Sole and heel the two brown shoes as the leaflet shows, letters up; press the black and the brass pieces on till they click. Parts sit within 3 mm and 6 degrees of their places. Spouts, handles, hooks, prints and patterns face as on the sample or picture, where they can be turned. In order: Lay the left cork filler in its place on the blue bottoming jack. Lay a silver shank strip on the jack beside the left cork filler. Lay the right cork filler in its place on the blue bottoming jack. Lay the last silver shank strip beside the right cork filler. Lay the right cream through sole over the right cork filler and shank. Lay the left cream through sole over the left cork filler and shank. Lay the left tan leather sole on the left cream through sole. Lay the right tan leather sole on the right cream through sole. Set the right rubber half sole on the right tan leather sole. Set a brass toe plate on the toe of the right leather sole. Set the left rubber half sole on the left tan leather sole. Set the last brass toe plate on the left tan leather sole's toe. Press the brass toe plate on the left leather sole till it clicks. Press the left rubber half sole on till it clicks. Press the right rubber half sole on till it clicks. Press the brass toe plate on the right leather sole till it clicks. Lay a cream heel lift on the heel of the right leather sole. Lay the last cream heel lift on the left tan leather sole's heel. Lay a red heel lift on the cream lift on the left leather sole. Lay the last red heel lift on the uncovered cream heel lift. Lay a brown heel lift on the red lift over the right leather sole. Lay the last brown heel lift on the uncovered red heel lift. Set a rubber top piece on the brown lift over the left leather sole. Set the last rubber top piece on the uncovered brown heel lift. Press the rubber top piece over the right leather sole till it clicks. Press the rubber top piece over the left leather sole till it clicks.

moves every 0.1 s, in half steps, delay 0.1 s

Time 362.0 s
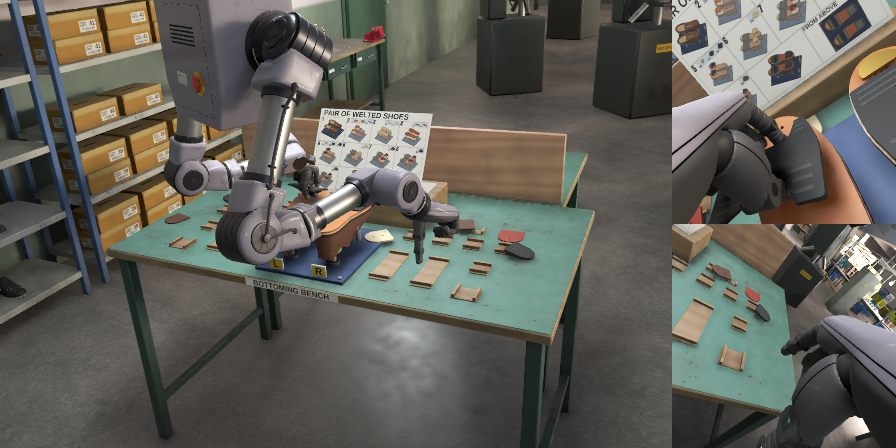C524 R542653566513599508570485569071t516488623i526605625m505544574r489540566l473538559e452610499 L466671706501600501459501409006t509468622i522439624m505454563r488458556l472460551e395623629

Lt507504501i501495501m500501511r500501506l500502505
Lt505504501i500496501r500501505l500500504
Lt504503500i500497500m500500508r500501504l500500503
Lt502502500i500498500m500499508
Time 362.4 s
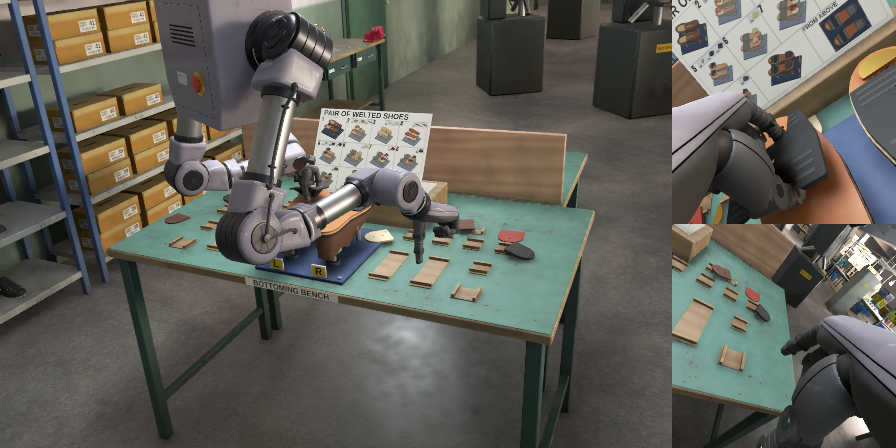C524 R542653566513599508570485569071t516488623i526605625m505544574r489540566l473538559e452610499 L466671706501600501459501409023t517480625i523428626m505456573r489460564l473462558e395623629

Lm500500507
Lt500499499i500497499
Lt500499499i500497499m500500504
Li500496499m500499502
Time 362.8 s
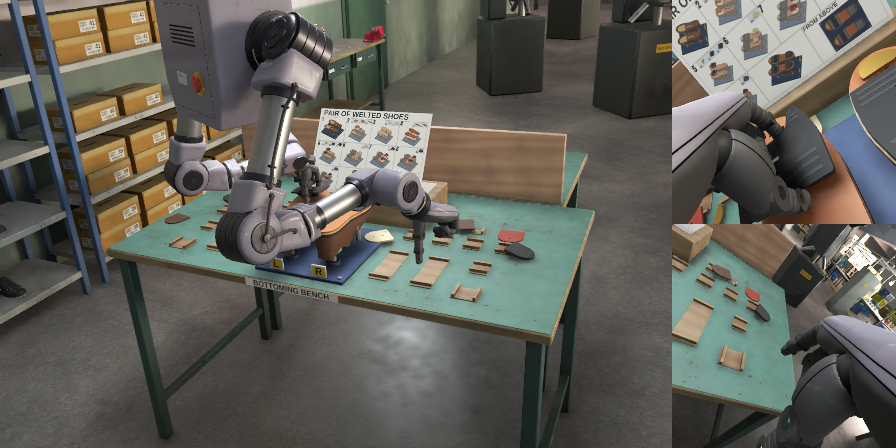C524 R542653566513599508570485569071t516488623i526605625m505544574r489540566l473538559e452610499 L466671706501600501459501409029t517485625i523425626m505456579r489460566l473462559e395623629

Lt499500499i500495500m500499500
hold
Lt498501499i500496500m500499499
Li500498500m500500499
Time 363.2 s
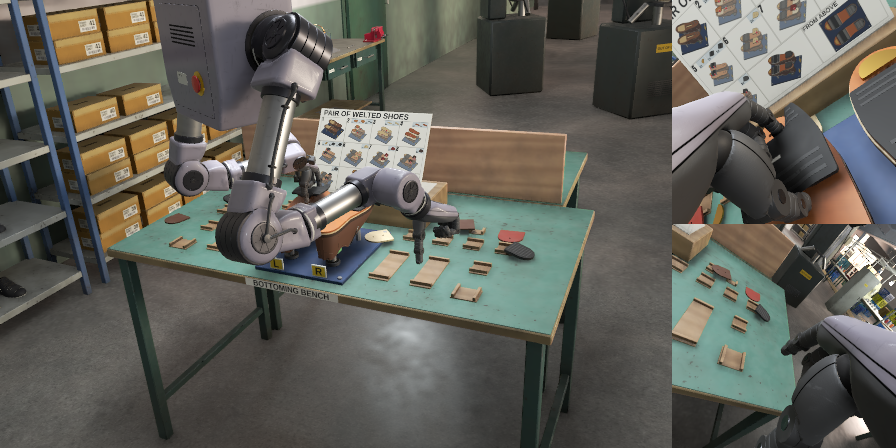C524 R542653565513599508570485569071t516488623i526605625m505544574r489540566l473538559e452610499 L466671706501600501459501409035t517487624i524419625m505456579r489460566l473462559e395623629

Lt498502500i500498500m500500499
Lt499502501m500501499
Lt499502501i500499501m500501498
Lt500502501i500498501m500501497
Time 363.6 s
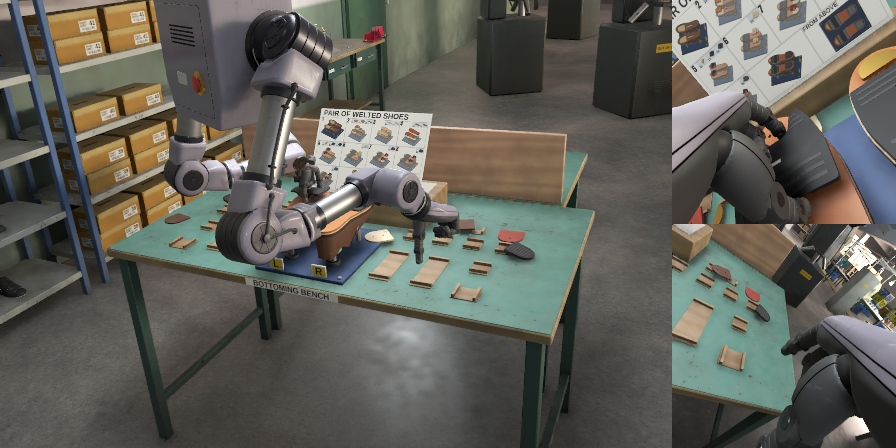C524 R542653566513599508570485569071t516488623i526605625m505544574r489540566l473538559e452610499 L466671706501600501459502409041t515492624i524416625m505456578r489460566l473462559e395623629

Li500497500
Lt501502500i501496500
Lt501503500i501495500m500500499
Li500496500
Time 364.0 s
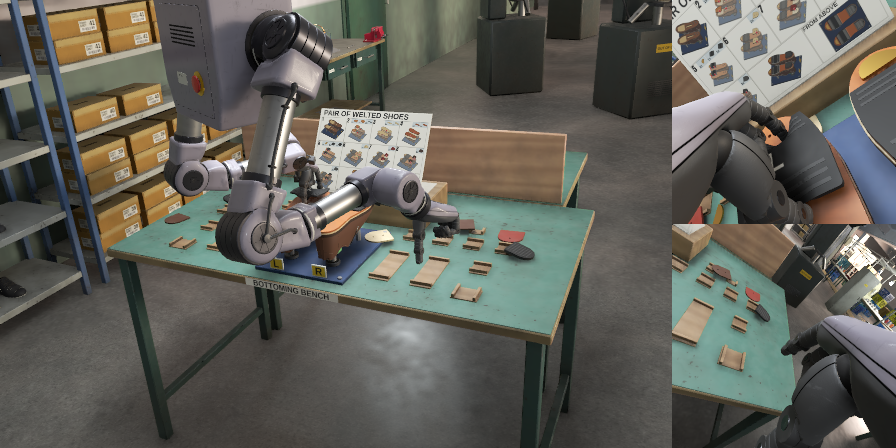C524 R542653566513599508570485569071t516488623i526605625m505544574r489540566l473538559e452610499 L466671706501600501459502409047t514496624i524411626m505457575r489460566l473462559e395623629

Lt501503500i501495500
hold
Lt500503500i500496500
Lt500502500i500497499
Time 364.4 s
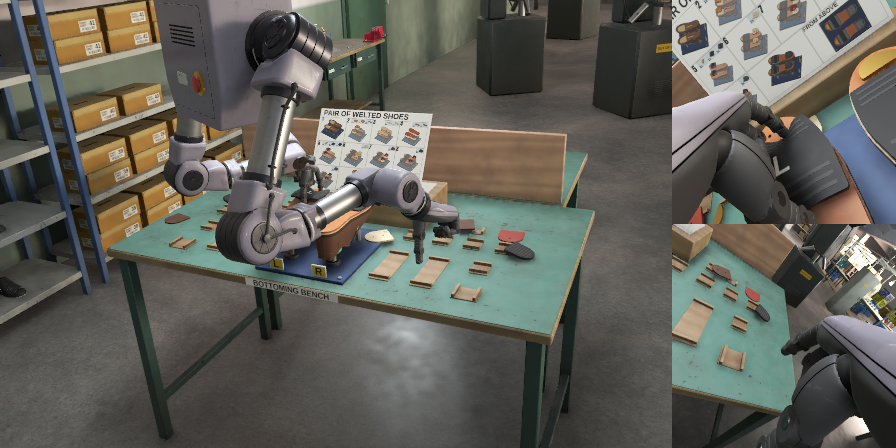C524 R542653566513599508570485569071t516488623i526605625m505544574r489540566l473538559e452610499 L466671706501600501459502409056t515502624i525405626m505457574r489460566l473462559e395623629

Lt500503500i500496499
Lt500502500i500496499
Li500497500
Lt500502501i500498501
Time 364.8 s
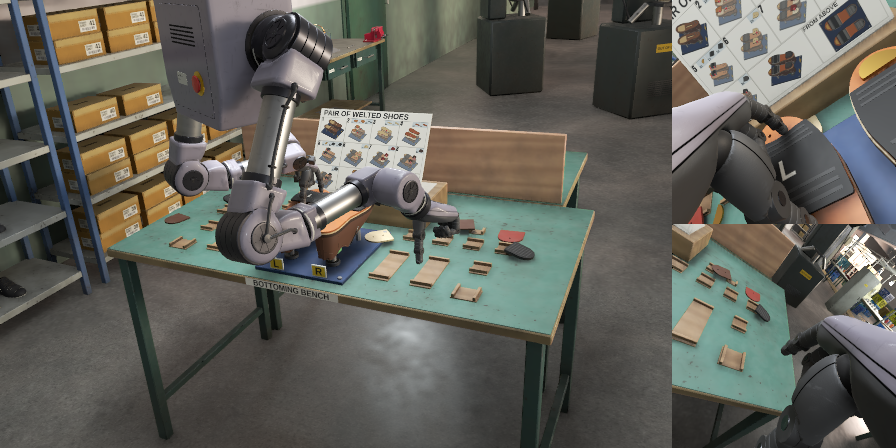C524 R542653566513599508570485569071t516488623i526605625m505544574r489540566l473538559e452610499 L466671706501600501459502409062t515506624i525400625m505457574r489460566l473462559e395623629

Lt500501501i500501501
hold
Lt500501500i500501500
Li500499500
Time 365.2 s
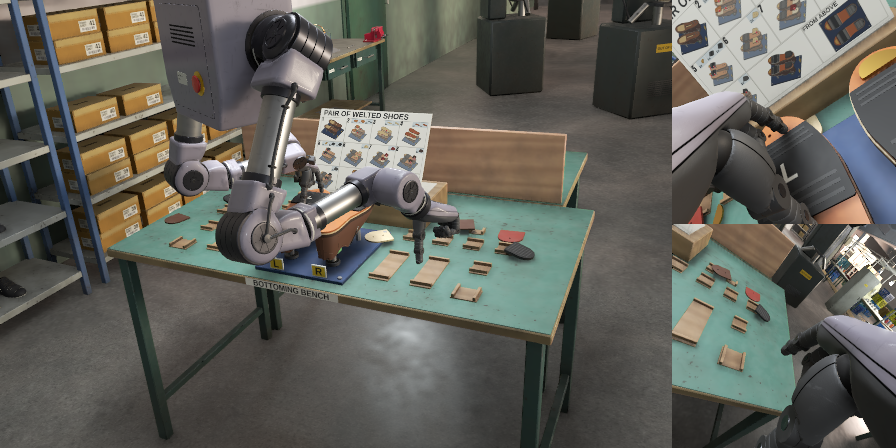C524 R542653566513599508570485569071t516488623i526605625m505544574r489540566l473538559e452610499 L466671706501600501459501409064t515507625i525400626m505457574r489460566l473462559e395623629

Lt500502499i500498500
Lt500503499i500497499
hold
hold
hold
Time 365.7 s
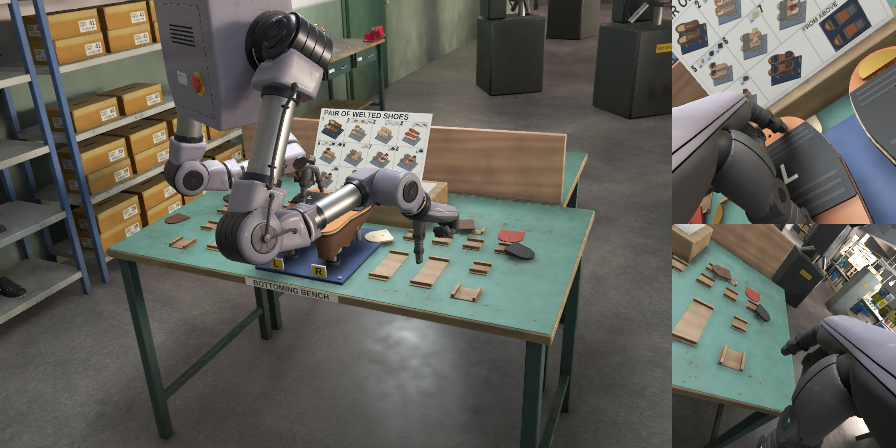C524 R542653566513599508570485569071t516488623i526605625m505544574r489540566l473538559e452610499 L466671706501600501459501409068t515511623i525400626m505457574r489460566l473462559e395623629

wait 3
Lt500499500i500497499
Lt501500500i500496499
hold
Lt500501500
hold
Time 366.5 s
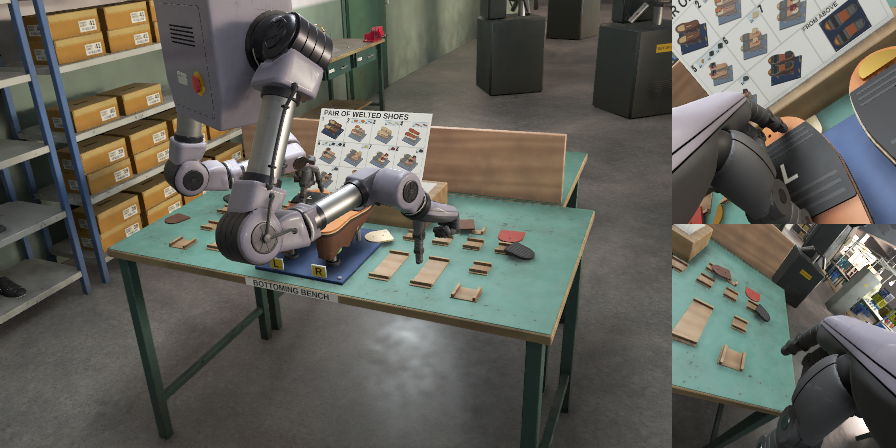C524 R542653566513599508570485569071t516488623i526605625m505544574r489540566l473538559e452610499 L466671706501600501459501409069t515511623i526397625m505457574r489460566l473462559e395623629

hold
hold
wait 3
L498488500
L496476500
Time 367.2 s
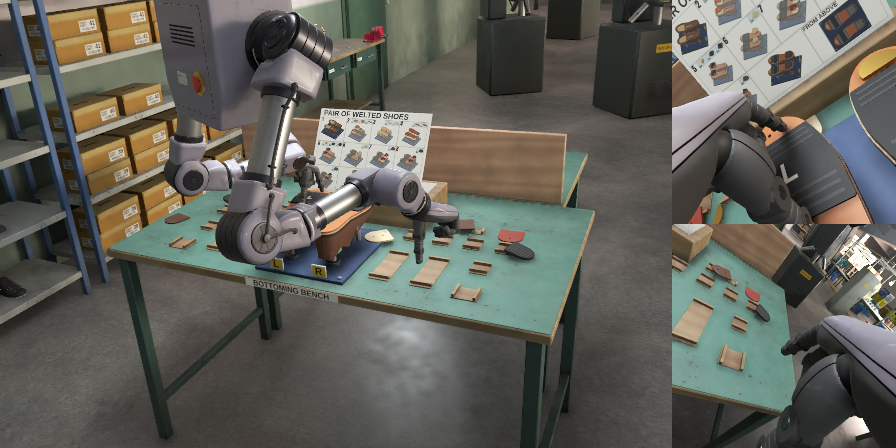C524 R542653566513599508570485569071t516488623i526605625m505544574r489540566l473538559e452610499 L466671706501600501459501409070t515512623i526396625m505457574r489460566l473462559e395623629

L492462504
L488454505
L486456505
L488464505
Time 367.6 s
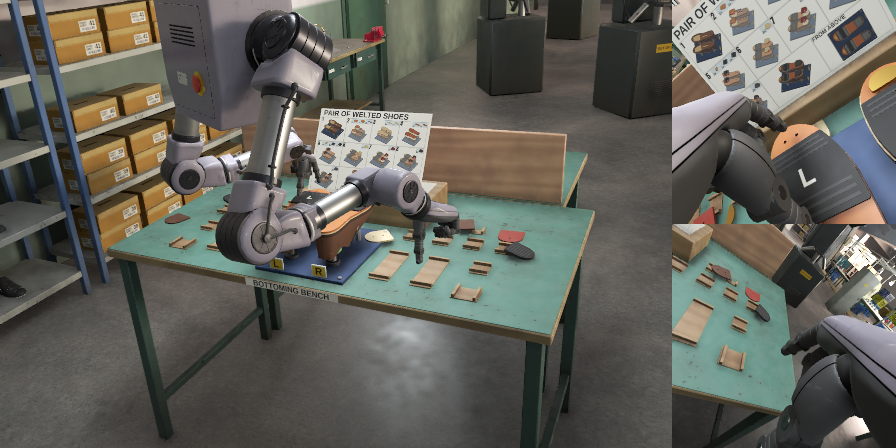C524 R542653566513599509570485569071t516488623i526605625m505544574r489540566l473538559e452610499 L464662707501600501459502409070t515512623i526396625m505457574r489460566l473462559e392623631

L494480502
hold
L500500500
hold
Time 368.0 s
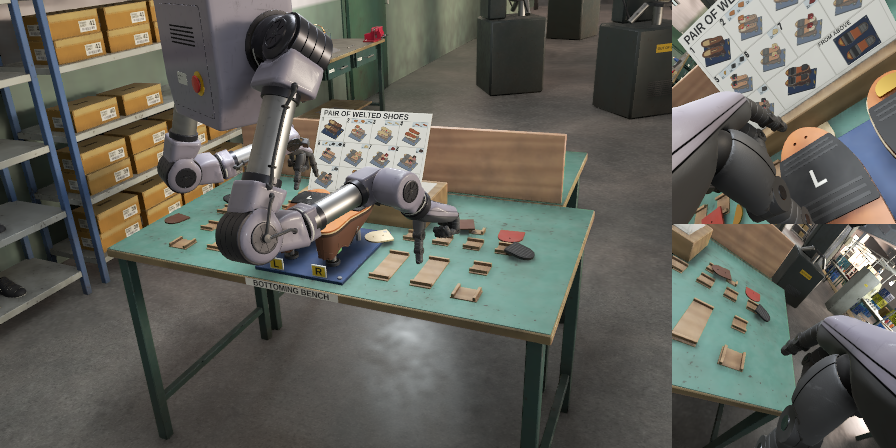C524 R542653566513599508570485569071t516488623i526605625m505544574r489540566l473538559e452610499 L463659707501600501459501409070t515512623i526396625m505457574r489460566l473462559e390622633

hold
L494504506t500497501i500504501
L481510517500502500500t500493501i499507501
L465520530500504500500t500490501i499510500
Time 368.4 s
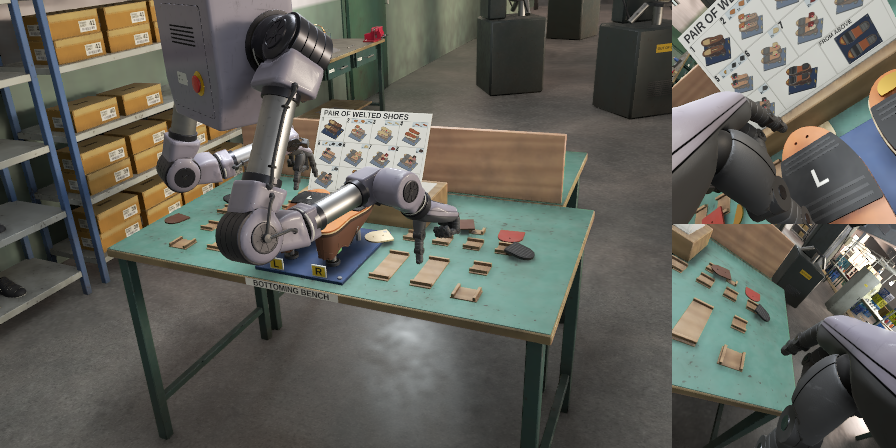C524 R542653565513599508570485569071t516488623i526605625m505544574r489540566l473538559e452610499 L462660708501600501459501409068t515510624i525399626m505457574r489460566l473462559e389622634

L452526542500506500500t500489500i499510499
L442532553500508500500t500489500i499510500
L431538563502510500500t500489500i499510500
L425542567502510498500t500489500i499510500
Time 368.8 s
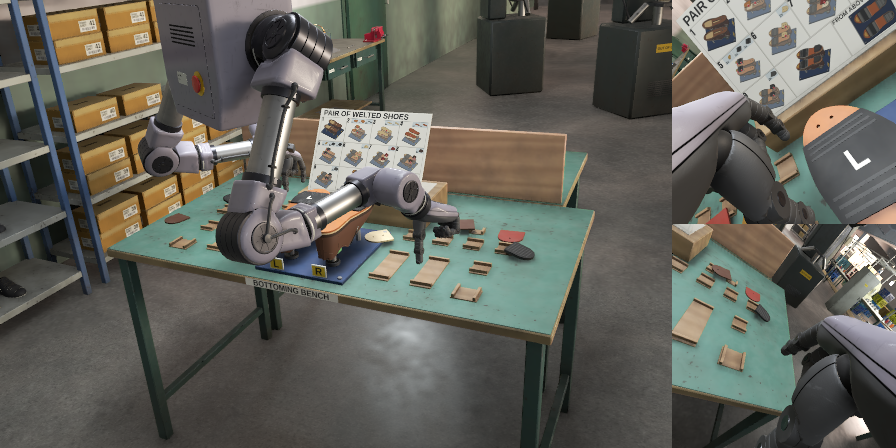C524 R542653566513599509570485569071t516488623i526605625m505544574r489540566l473538559e452610499 L449667720501600501454502411045t515495625i524413626m505457574r489460566l473462559e369611652

L423542567500510498500t500498500i500501500
L423542569500510500500t500491500i499508500m500500499r500500499l500500499
L427542569502510500500t500501500i500502500m500500501r500500501l500501500
L425544567502510500500t500498500i500505500m500500501l500500501
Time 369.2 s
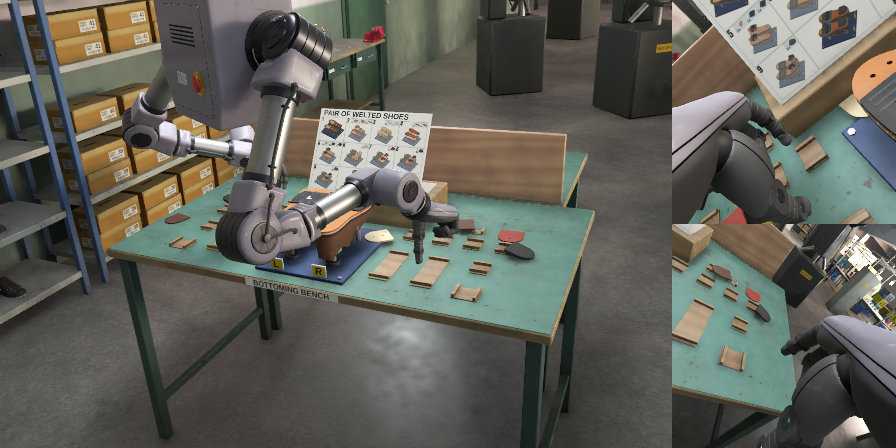C524 R542653566513599509570485569071t516488623i526605625m505544574r489540566l473538559e452610499 L435675733501600501448502415034t515488625i523420626m505457574r489460565l473462559e360600664

L423542567502510498500t500498500m500500501r500500501l500500501
L425542567500510498500t500497500
L427542569500510500500t500501500i500501500m500500499
L433538563502508500500t500490499i499512498m500500498r500500498l500500498
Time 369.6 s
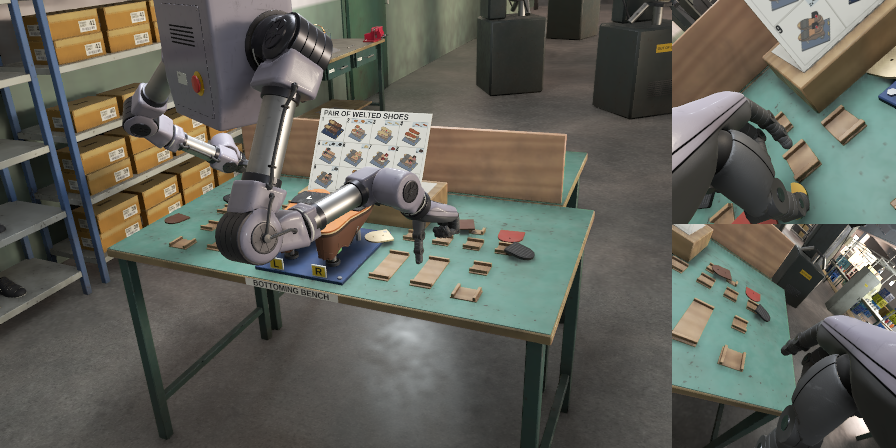C524 R542653566513599509570485569071t516488623i526605625m505544574r489540566l473538559e452610499 L418684747502600501441502419031t515486625i523422626m505457575r489460567l473463560e360594672

L438536555502508500500t500499500i500500499m500500499r500500499l500500499
L450530544i500497500
L465520532500504500500m500500501r500500501l500500501
L479512519
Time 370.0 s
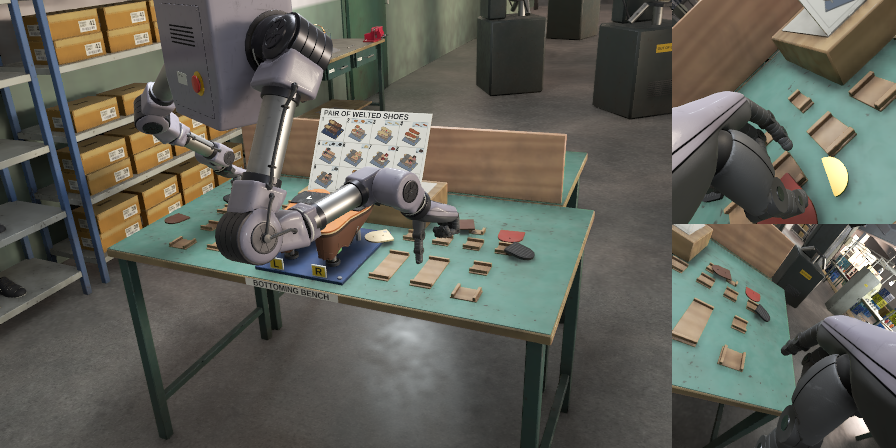C524 R542653566513599508570485569071t516488623i526605625m505544574r489540566l473538559e452610499 L405692759503600502437504422030t515484625i523423625m505457574r489460566l473463559e366594680

L492506508500502502500
hold
hold
hold
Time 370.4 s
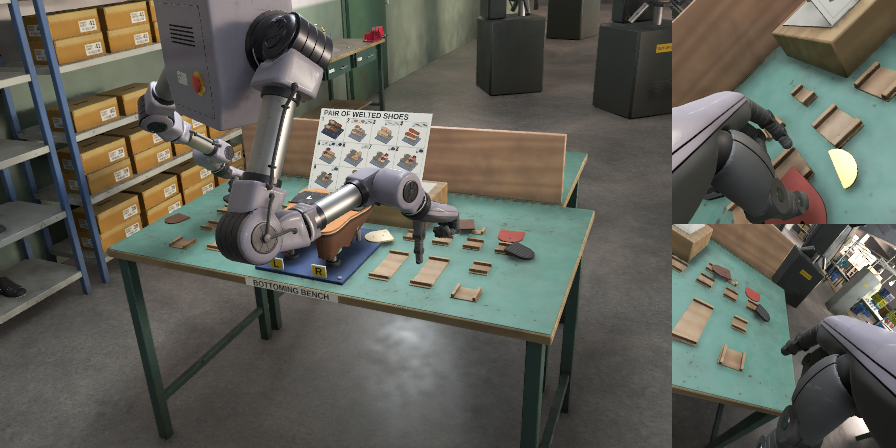C524 R542653566513599508570485569071t516488623i526605625m505544574r489540566l473538559e452610499 L404692760502600502436503423031t515485625i523422625m505457574r489460566l473463560e367594681

hold
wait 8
L500488490504506508500t500502500i500498500
L503476480505510518500t500506500i501495500
L503470476507512522500t500505500
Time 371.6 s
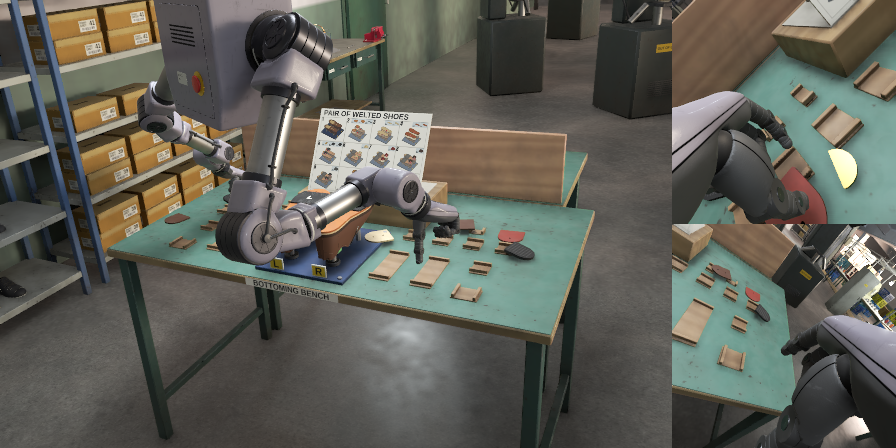C524 R542653566513599508570485569071t516488623i526605625m505544574r489540566l473538559e452610499 L404691760500600503435502424031t515485625i523422625m505457574r489460566l473463560e366594680

L505472478507510520500
L503482486503506512500
Li500499500
hold
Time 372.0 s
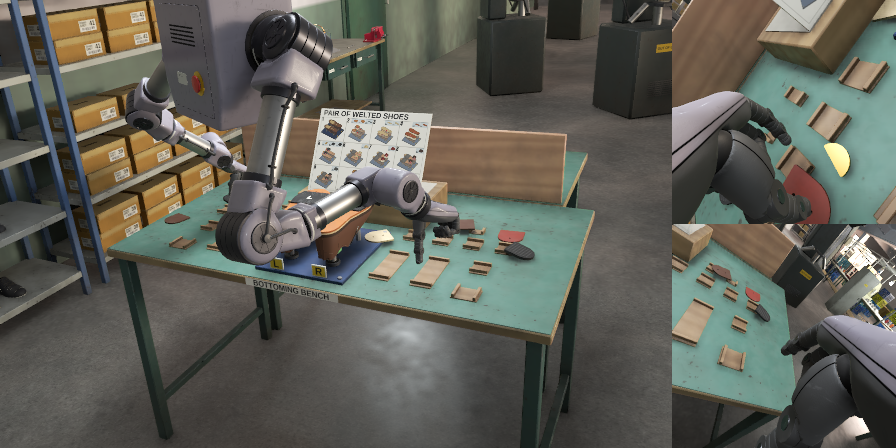C524 R542653566513599508570485569071t516488623i526605625m505544574r489540566l473538559e452610499 L404686755486599507430496429038t515490625i524417625m505457574r489460566l473463560e360590677

hold
hold
hold
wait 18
L504512500500500496500
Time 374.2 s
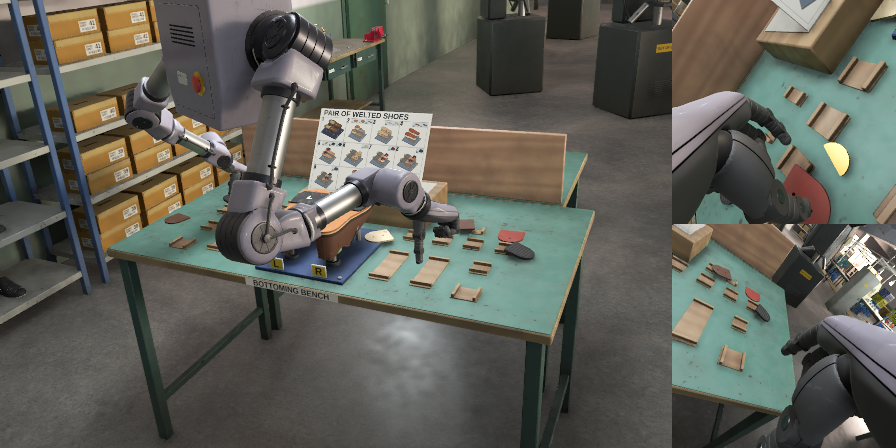C524 R542653566513599508570485569071t516488623i526605625m505544574r489540566l473538559e452610499 L404686755487599507430496429039t515490625i524417625m505457574r489460566l473463560e360590677

L510524500498498492500
L514536497497494488500
L518542497497492486500
L518548499497492486500
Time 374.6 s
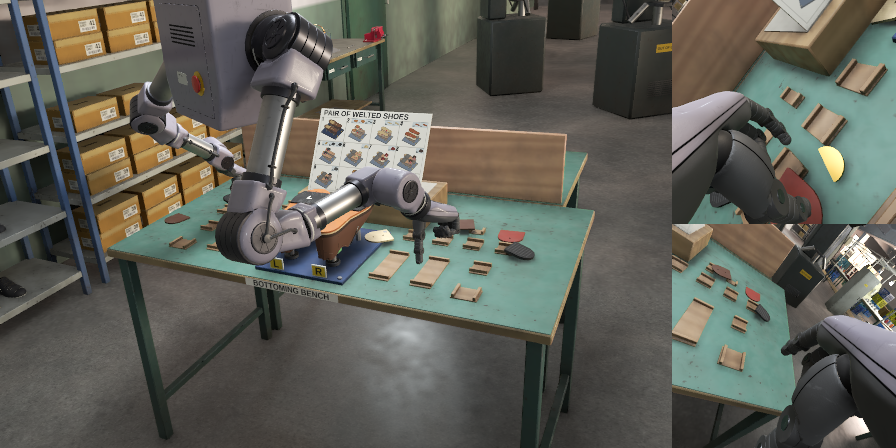C524 R542653566513599508570485569071t516488623i526605625m505544574r489540566l473538559e452610499 L406691755492600506431499427039t515490625i524417625m505457574r489460566l473463560e364595676

L520552499497492486500
L516550499496494490500
L510546498498496494500
L504534500500498496500
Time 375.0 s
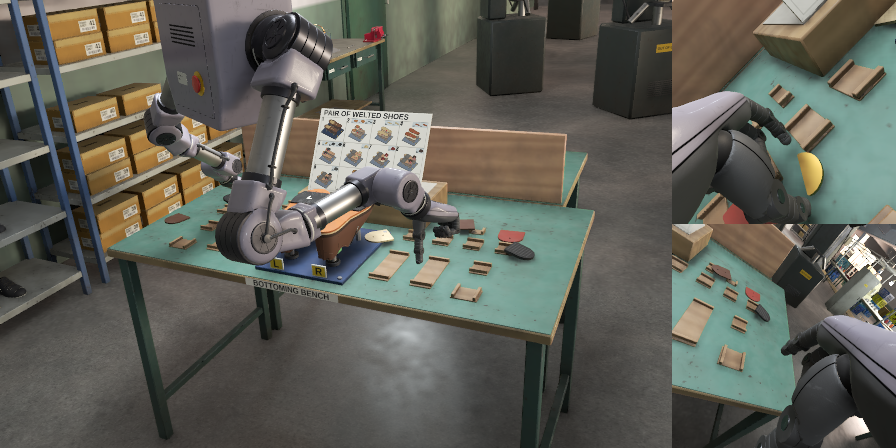C524 R542653566513599508570485569071t516488623i526605625m505544574r489540566l473538559e452610499 L410701754502600503436503424039t515490625i524417625m505457574r489460566l473463560e373603675

L502522502
L500512500
L500504500i500501500
hold
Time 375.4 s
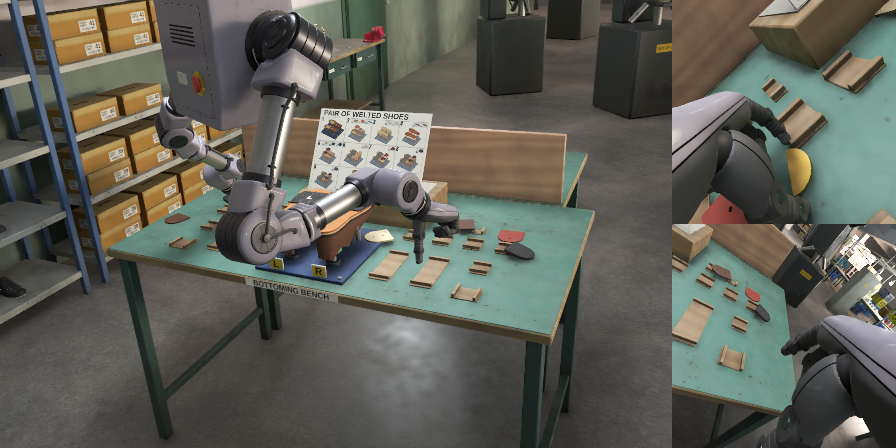C524 R542653566513599508570485569071t516488623i526605625m505544574r489540566l473538559e452610499 L411706755504600503436505423039t515491625i524417625m505457574r489460566l473463560e379605677

Li500502500
Lt500497500i499505500
hold
hold
Lt500497500i499505500
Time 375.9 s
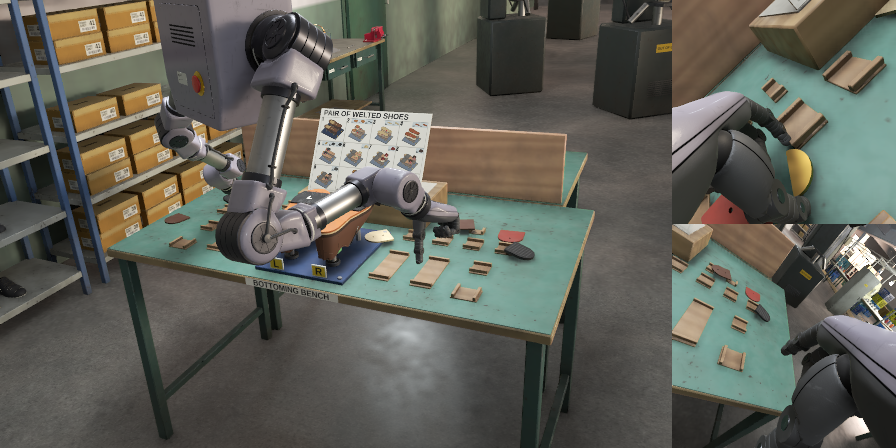C524 R542653566513599508570485569071t516488623i526605625m505544574r489540566l473538559e452610499 L412706755504600503436505423037t515489625i524418625m505457574r489460566l473463560e379605677

Li500501500
Lt500497500
Lt500497500
Lt500497500
Lt500497500i500501500
Lt500496500
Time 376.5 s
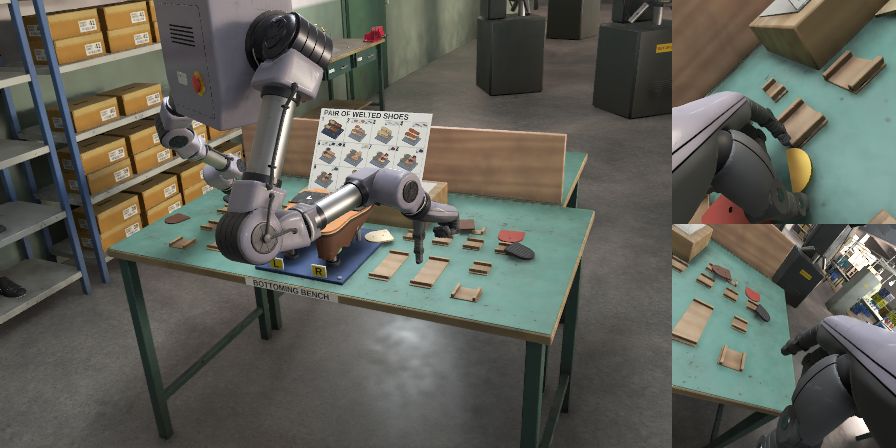C524 R542653566513599508570485569071t516488623i526605625m505544574r489540566l473538559e452610499 L411706755504600503436505423034t515486625i524418625m505457574r489460566l473463560e379605677

hold
Lt500496500
Li500501500
Lt500501500
Lt501497499i500505500m500500498r500500498l500500499
